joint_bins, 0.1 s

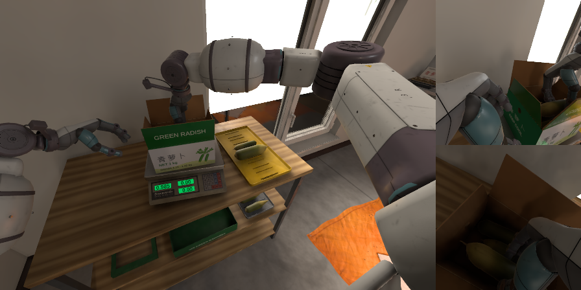R joints 114 39 -99 94 86 -82 66, 723 -129 253, -43 8 -90, 88 -16 -44, 36, tips 20 28 153, 30 84 154, 5 84 155. L joints 53 29 -17 102 73 -73 26, 729 89 269, -16 -70 -70, -94 33 -11, 57, tips 21 -19 153, 30 -96 155, 6 -96 154. Torso joints 526. Base. Head -24 39. Camera 159 -35 652, 71 -32 -63, -41 -91 0

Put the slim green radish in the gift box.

127 128 128 128 128 128 128 45 128 128 128 128 128 128 128 128 128 128 128 128 128 128 128 128 122 128 128 128 128 128 128 128 128 128 128 128 128 128 128 128
